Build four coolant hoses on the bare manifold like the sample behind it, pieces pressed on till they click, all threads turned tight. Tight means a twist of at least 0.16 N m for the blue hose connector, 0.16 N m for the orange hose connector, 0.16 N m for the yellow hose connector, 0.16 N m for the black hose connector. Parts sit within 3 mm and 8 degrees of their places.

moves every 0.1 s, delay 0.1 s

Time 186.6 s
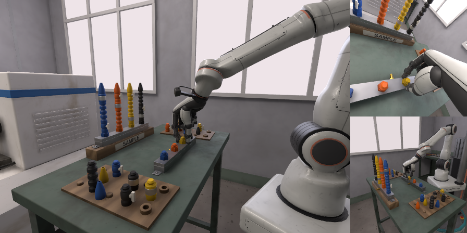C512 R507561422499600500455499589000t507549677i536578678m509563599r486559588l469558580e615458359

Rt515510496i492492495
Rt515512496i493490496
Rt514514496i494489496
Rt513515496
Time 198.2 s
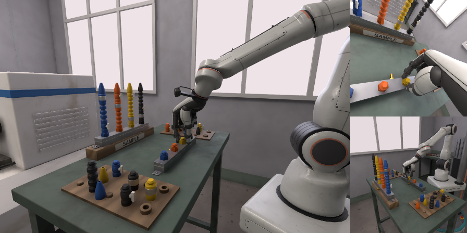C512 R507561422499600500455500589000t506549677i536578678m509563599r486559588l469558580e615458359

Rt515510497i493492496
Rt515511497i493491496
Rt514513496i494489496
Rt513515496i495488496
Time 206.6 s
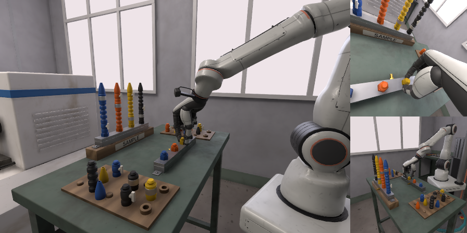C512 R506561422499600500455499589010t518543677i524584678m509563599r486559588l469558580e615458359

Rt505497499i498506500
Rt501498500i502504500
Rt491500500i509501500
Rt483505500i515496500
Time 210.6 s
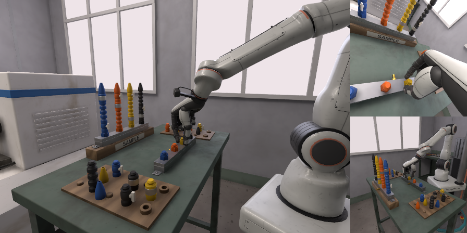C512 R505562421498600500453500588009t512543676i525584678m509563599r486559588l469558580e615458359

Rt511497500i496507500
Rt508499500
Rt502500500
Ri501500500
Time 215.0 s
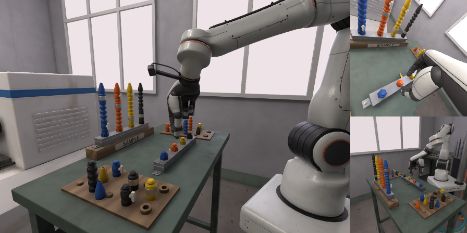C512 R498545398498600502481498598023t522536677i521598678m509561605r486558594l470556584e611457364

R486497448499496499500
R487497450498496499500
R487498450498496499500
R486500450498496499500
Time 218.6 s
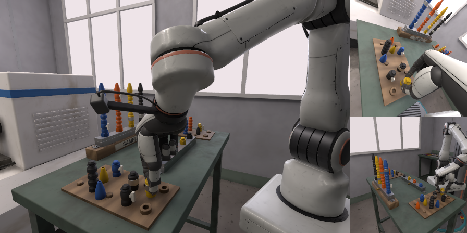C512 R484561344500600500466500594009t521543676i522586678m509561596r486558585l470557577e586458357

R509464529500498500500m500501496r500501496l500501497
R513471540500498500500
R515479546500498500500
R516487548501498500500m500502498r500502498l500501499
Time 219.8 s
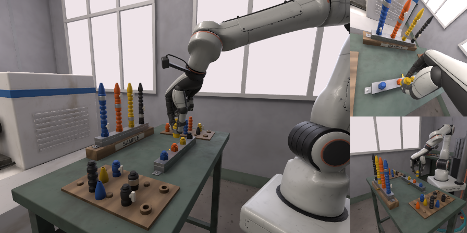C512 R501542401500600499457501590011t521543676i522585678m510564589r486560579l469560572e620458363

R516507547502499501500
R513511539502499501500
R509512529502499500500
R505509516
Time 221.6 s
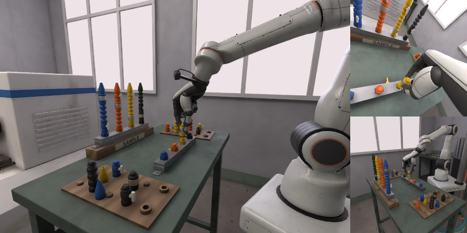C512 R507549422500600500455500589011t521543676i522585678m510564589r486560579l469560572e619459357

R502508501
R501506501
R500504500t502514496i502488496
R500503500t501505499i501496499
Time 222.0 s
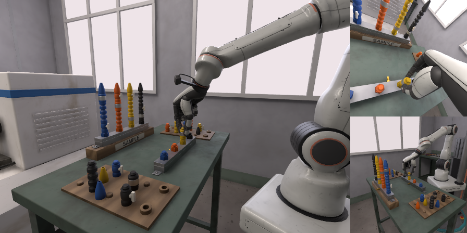C512 R507552422500600500455500589011t522543676i522585678m510564589r486560579l469560572e618458357

Rt500499500i500501500
R501500500t500498500i500501500
R501498500t500498500i500501500
R501492500t500498500i500502500
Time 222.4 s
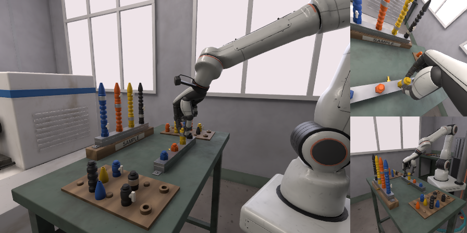C512 R507552422500600500455500589014t522541676i522588678m510564589r486560579l469560572e618458357

R500485500t500504499i500498499m499498516r500497514l501496512
R500481500t501511498i501490498m499498513r500497512l501496510
R501482499t501518496i502484495m499499506r500499505l501498505
R501488499t499499501i499502501m500500505r500500504l501500504
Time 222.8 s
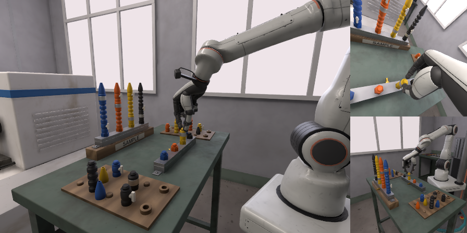C512 R507546422500600500455500589004t522547675i523582677m509562602r486557591l469556582e620459357

Rt499498502i499506502
Rt499494502i498507502m500500505l500499503
Rt501506498i501493498m500500497r500500498l500500497
Rt500504500i500497500m499500500r500500501l501500500
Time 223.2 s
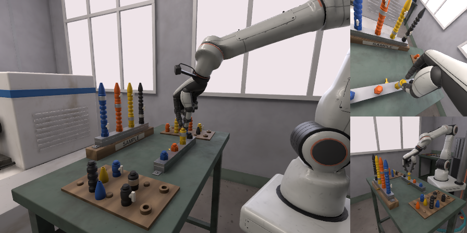C512 R507544421500600500455500589004t521547676i522584677m509562605r486557593l470555585e620459357

Rt500503501m500500501l500500501
Ri499501502l500500502
Rt500503501i500498501
Rt500505500i501496500
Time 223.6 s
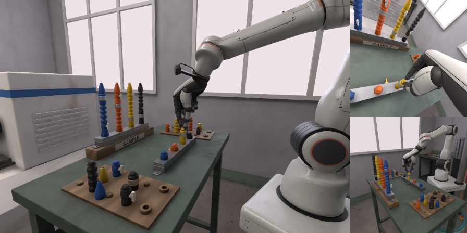C512 R507544421500600500455500589000t521551677i523581678m509562605r486557594l470555585e620459357

Rt500506500i501495500
Rt500506500i501495500
Ri500495500
Rt500505498i500495498m500500499r500500499
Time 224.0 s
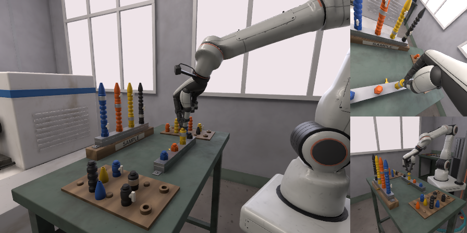C512 R507544421500600500455500589000t522557677i523577679m509562606r486557594l470555585e620459357

Rt501513496i502487496m500500496r500500496l501501497
Rt500507498i501494498m500499495l501501496
Rt500505499i501495499m500500495r500500496
Rt500504499i500496499m500500495r500500496l500500496
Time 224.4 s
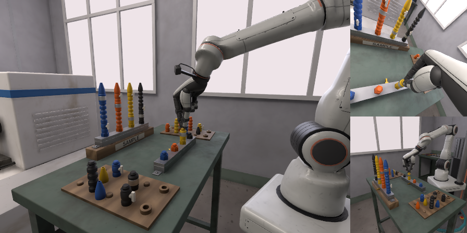C512 R507544421500600500455500589000t521559677i523575679m509562602r486557591l470556582e620459357

R500502501t500504498r499500496
R500504501i501497499r499501497l500501498
R501507501m500500501r499501500
R501508501t501511496i502490496m500500501
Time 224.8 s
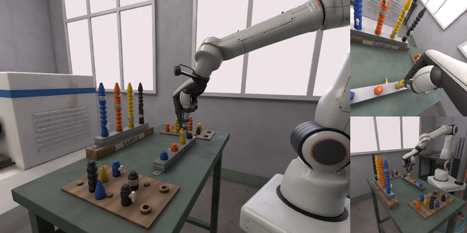C512 R507545422500600500455500589000t521558677i523575679m509562597r486558586l470557578e620459357

R501510500t502518494i503483493m500501498r500501498l500500499
R501513500t502520493i503481492m500500496r500501496l500501497
R502515500t502520494i503480493m500500496
R502517501i503481493m500500496r500501496l501501497
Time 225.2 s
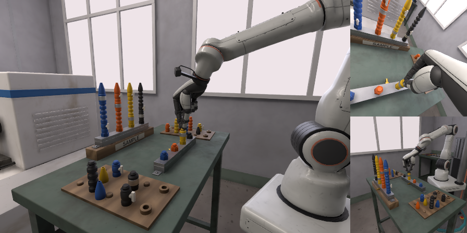C512 R507546422499600501455499589000t521559676i524574678m509562595r486559584l469558576e620459357

R501517501t503520493m500501496r500501497l500501497
Rt503519493i503482493r500501497
Rm500501497r500502498
Rt503520493i503481492
R502516501m500501499
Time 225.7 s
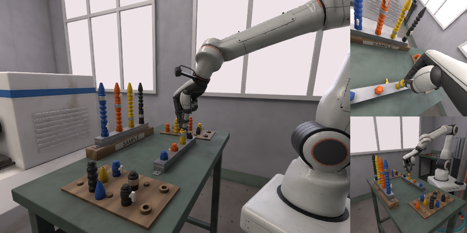C512 R506546421499600501455499589000t520559676i523574678m509563590r486560580l469559573e620459357

R502509501
R502501502t503519493i503482493
R501489505t502510496i502491496m500500503r500499502l501499502
R500478510t501492499i499508499m500499505r500495505l502496505
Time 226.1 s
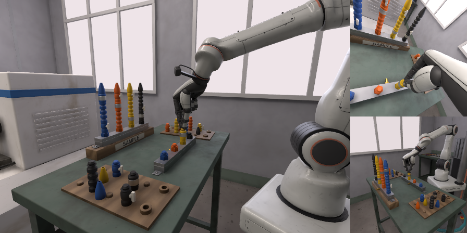C512 R507545422500600500455500589000t521559676i523574678m509564589r486561580l469559573e620459357

R499476524t501480500i498520500m500498513r500497508l501497510
R498482539t501479501i498520501m500499508
R497490548t500485501r500500504l500500506
R497493550500500500500i499505500m500500503r500500503
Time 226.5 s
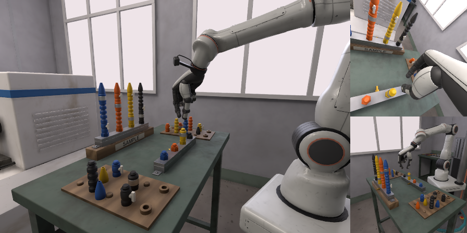C512 R506536434500600500455500589016t522541677i522593678m509562601r486557588l469556582e616458356

R498496550m500499505r500500503l501500502
R498497549r500500503
R497499549r500500503
R497501550
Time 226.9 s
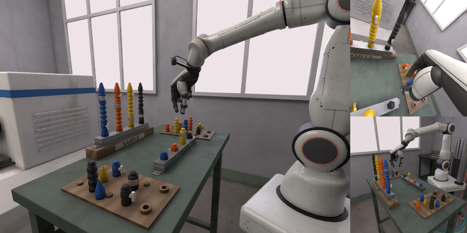C512 R504535456501600499455501589020t522537677i521595678m509561605r486557592l470556585e603456362

R497504549501500500500
R498505546
R499509536
R499512526
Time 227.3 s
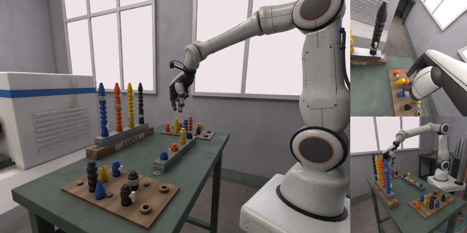C512 R502536474501600498454502589020t522537677i521596678m509561605r486557593l470556585e591457374

R499509512
hold
hold
hold
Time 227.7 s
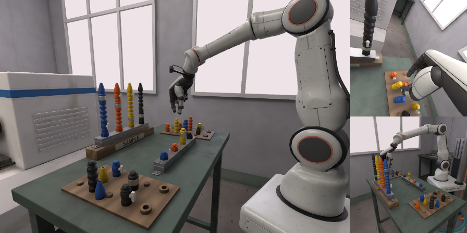C512 R501540481501600499455501589020t522537677i521596678m509561605r486557593l470556585e588458378

hold
hold
R501499499
R501498499
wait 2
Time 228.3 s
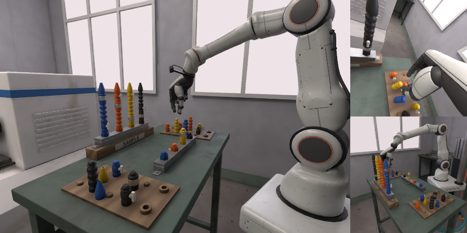C512 R501540481501600500455501589020t522537677i521596678m509561605r486557593l470556585e588458378

hold
R501513499
R500527498
R500531498501500501500
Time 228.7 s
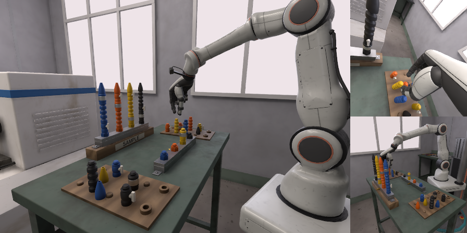C512 R501543481501600500455501589020t522537677i521596678m509561605r486557593l470556585e588458378

R501525499t500503500i500497500
R501517500t500505500i500495500
R501512500500501500500i500494500
R501505500t499504500i500494500
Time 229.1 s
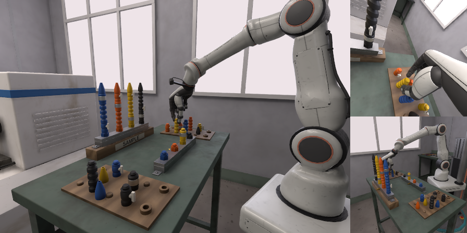C512 R501553481500600500455500589015t522541677i521592678m509561605r486557593l470556585e587458379

R501501499500500500500t500504500i501494500
Rt500504500i501494500
Rt500504500i501494500
Rt500502499i500496499
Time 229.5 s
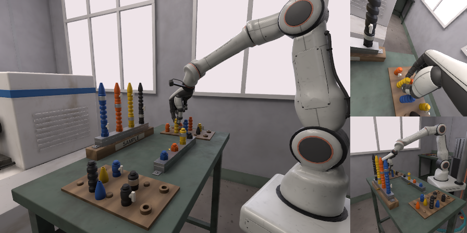C512 R501554481500600500455500589008t521544677i522586679m509562605r486557593l470556585e586459380

Rt501509497i501491497m500500497r500500498l500500497
Rt501516495i502485494m500499495r500500496l501500496
Rt502518495i503484494r500500496
Rt502518495m500500495r500500496l501501496
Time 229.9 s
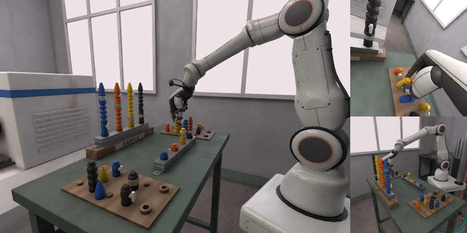C512 R501554481500600500455500589006t521545676i522584678m509561602r486557590l470556582e586459380

Rm500500495r500500496l501501496
R501497499r500500496
R501487497i502484495m500500496r499501496l500501497
R501475493m500500496r499501496l500501497
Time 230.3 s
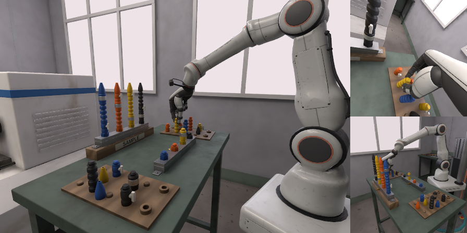C512 R501554480500600500455500589006t521546676i523584678m509561597r487557586l470557577e586459380

R502468479
R503468465m500500496r500501497l500501497
R504470456
R504474452m500501497r500502498l500501498
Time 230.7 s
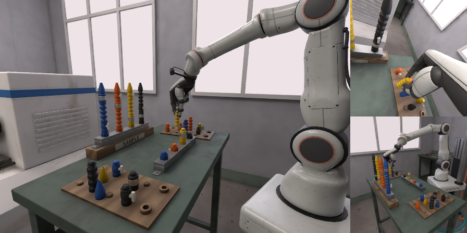C512 R502541470500600501455499589006t521546676i523584678m510562592r486558582l469558574e592457372

R504477451
R504479451m500502498r499502499
R504481450
R505483449
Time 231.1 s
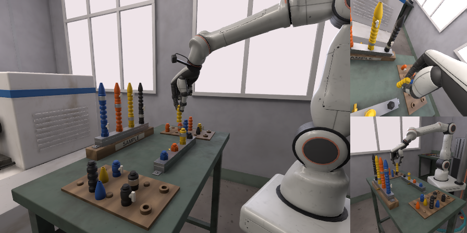C512 R504531449499600502455498589007t521546676i523584678m510563589r486560580l469559573e605456361

R504487449
R504492450
R503502460
R503508470
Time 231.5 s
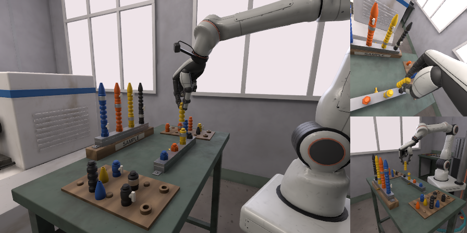C512 R506526428499600502455498589007t521546676i523584678m510564589r485560580l469559573e618459356

R501507485
R501503495
hold
hold
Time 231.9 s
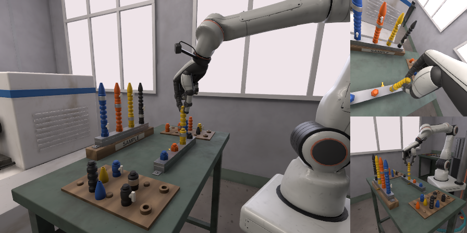C512 R507529422500600501455499589007t521546676i523584678m510564589r485560580l469559573e622460356

R500500500
hold
R500502500
R501507500t503518495i502483494r500501499
R501510500
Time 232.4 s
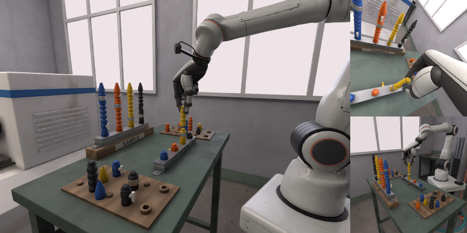C512 R507529422500600500455500589007t521546676i523584678m510564589r485560580l469559573e622459356

R501509500
R500507501
R500504501
R501503500t501509498i501491498
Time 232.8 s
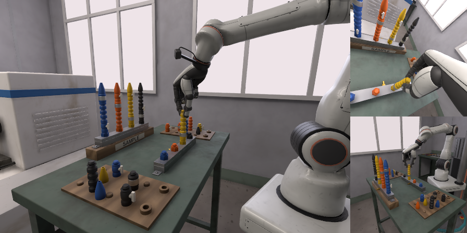C512 R507533422500600500455500589007t521546676i522584678m510564589r486561580l469559572e622459356

R501502500t500499500i500499500
Ri500501500
R501500500t500498500i500501500
R501495500i500502500
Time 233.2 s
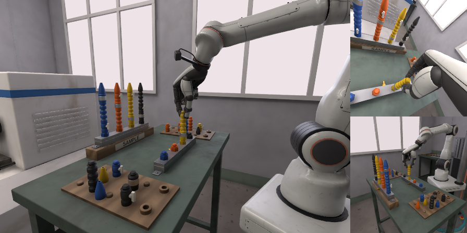C512 R507534422500600500455500589009t521544677i522586678m510564589r486561580l469559572e622459356

R501488500t500498500i499503500
R500483500t501507499i501493498m499498515r500497513l501496511
R500482500t501515497i502485496m499498511r500497510l501497508
R500486499t502520495i503480494m499500504r500499503l501499503
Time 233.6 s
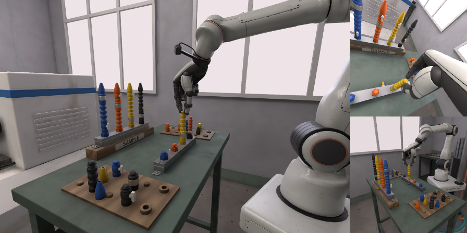C512 R507530422500600500455500589010t521544676i522587678m510563592r486559582l469558574e622459356

Rt499499501i499504501m500501506r500499505l501500504
R500498500t500498501i499504502m500500505r500499504l501499503
Rt499493502i498510503m500501505r500500503l500500504
Rt500501501i500500501m500500502r500500502l500500502
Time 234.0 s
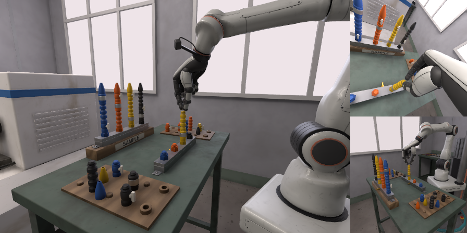C512 R507526421500600500455500589000t522552676i523580677m509562604r486557592l470555583e622459356

Rt500502501i500498501
Rt500504501
Rt500505500i501496500
Rt500505500i501495500
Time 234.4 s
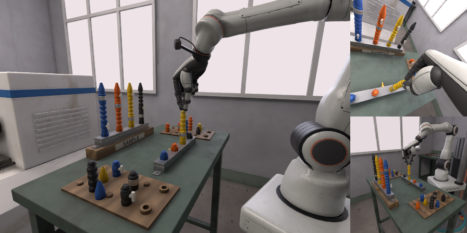C512 R507526421500600500455500589000t522554677i523579678m509562605r486557594l470555585e622459356

Rt500505500i501495500
Rt500504499i500495499m500500499r500500499l500500499
Rt501512496i502488496m500500496r500501496l500501497
Rt500506498i501494498m500499495r500500496l501501496
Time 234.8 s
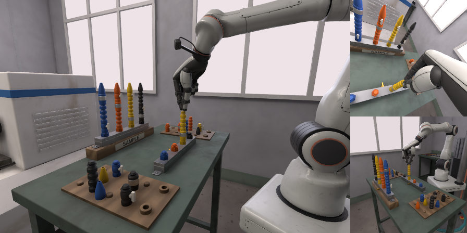C512 R507526421500600500455500589000t522557677i523576679m509562605r486557594l470555585e622459356

Rt500505499i501496499m500500495r500500496l501501496
Rm500500495r500500496l501501497
Rt500504499l500501497
Rr499501498
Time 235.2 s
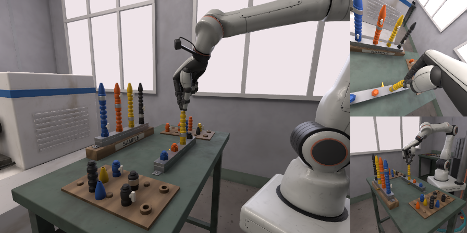C512 R507526421500600500455500589000t521558677i524575679m509562598r486557588l470557579e622459356

R501500501t500504498r499501499
hold
hold
Ri500497499
Rt500504499
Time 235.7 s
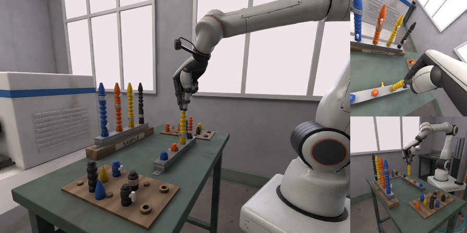C512 R507526422500600500455500589000t521558676i524575679m509562597r485558586l469558578e622459356

R500500500
R500503500i501497499
R500505500
R500507500
R501508500t501510497i502490497r500501500
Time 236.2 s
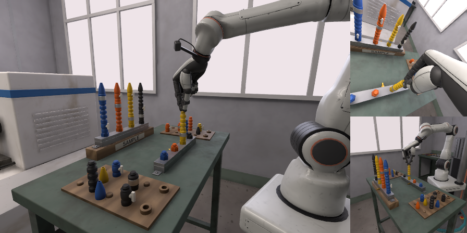C512 R506527422500600501455500589000t521558677i524575679m509562597r485558586l469558578e622459356

R501511500t502517494i503483494m500501498r500501498l501500499
R501513500499500500500t502519493i503481493m500501496r500501497l500501497
R501516500m500500496r500501496
R502518500i502481492m500500496r500501496l500501497
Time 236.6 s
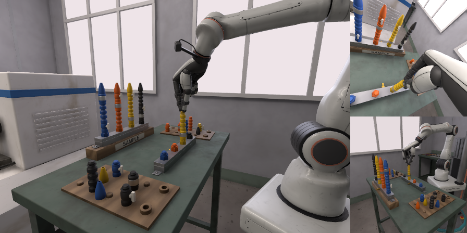C512 R506527422499600501455499589000t522559676i525574679m509563594r486559584l469558576e622459356

R502518499t502519493m500501496r500501497l500501497
hold
Rr500502498
hold
R501516500
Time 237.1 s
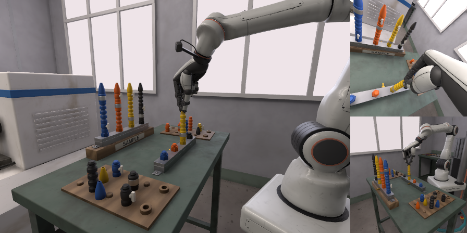C512 R506528421498600501455499589000t521559676i524574678m509564590r486560580l469560573e623460356

R501510500
R501501501t502519494i502482493
R501490505500497499500t502510496i501491496m500499503r500499502l501499502
R503480512500494499500t501492499i499508499m500498509r500499505l501498504
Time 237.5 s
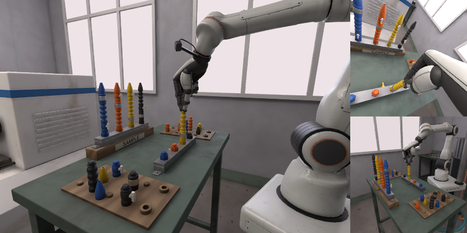C512 R507527422500600500454500589000t521559676i524574678m509564590r486561580l469560573e622460356

R507481528500489499500t501480500i498522500m500497511r500495510l502495508
R511492542500485500500t500479501i497520500m500499511r500497511l501497509
R512501550500483500500i498515501
R513505553500483500500r500501504l500501504
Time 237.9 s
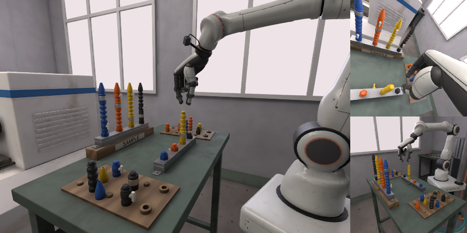C512 R509521432501600500441501581012t522543676i522591678m509561601r486556589l470555580e619459353

R513508552501483501500m499501502r500500502l500500502
R514510552501483501500r500500501
R513512551501483501500
R512514550501483501500m500500501
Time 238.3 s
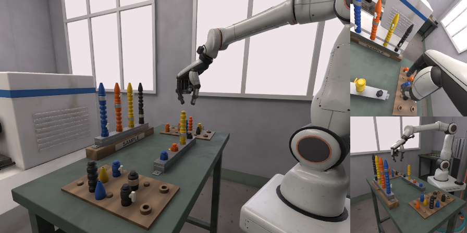C512 R514524455502600500422501563021t521537677i522596678m509562605r486557594l469555584e606457357

R513515550501483500500
R513515548501484500500
R512518548501483500500
R511519545501483500500
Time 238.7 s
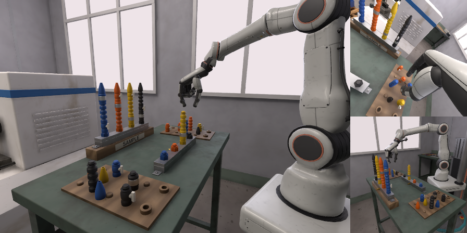C512 R519532479502600500407501538021t521537677i522596678m509562605r486557594l469555585e595457375

R509520536501486500500
R507518524501490500500
R504512512501494500500
hold
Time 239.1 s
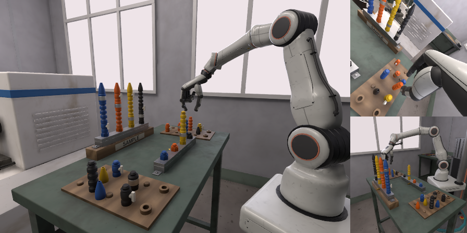C512 R522540493502600501402502519021t521537677i522596678m509562605r486557594l469555585e589462394

hold
hold
hold
hold
hold
